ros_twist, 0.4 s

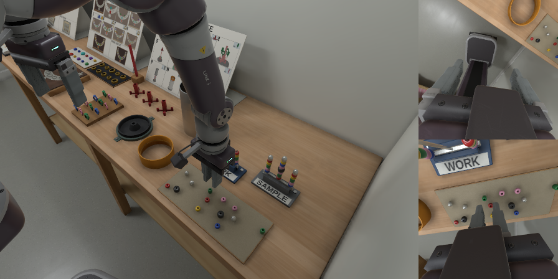R 406 -380 80, 0 0 -100, -34 -94 0, 19. L 346 -53 293, 0 0 -100, 0 -100 0, 94. Base. Camera 50 -519 592, 66 27 -70, 37 -93 -1

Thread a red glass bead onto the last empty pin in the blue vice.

right_twist: {linear: {x: -0.052, y: 0.016, z: -0.073}, angular: {x: 0.00, y: 0.00, z: 0.00}}
right_gripper: {position: 0.019}
left_twist: {linear: {x: 0.001, y: -0.001, z: 0.000}, angular: {x: 0.00, y: 0.00, z: 0.00}}
left_gripper: {position: 0.094}
cmd_vel: {linear: {x: 0.000, y: 0.000}, angular: {z: 0.000}}
